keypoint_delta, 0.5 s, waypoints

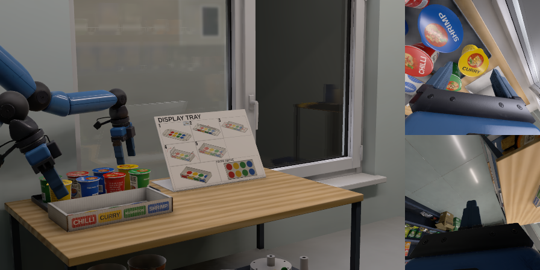R -334 334 1310, 42 90 12, -29 0 96, 0. L -290 411 2116, 11 99 11, 28 -14 95, 88. Base. Camera 1357, 0 16 99, 100 2 0

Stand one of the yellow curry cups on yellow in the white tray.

R500500500502500496499500504 L504541509503500498498500500 B500500500
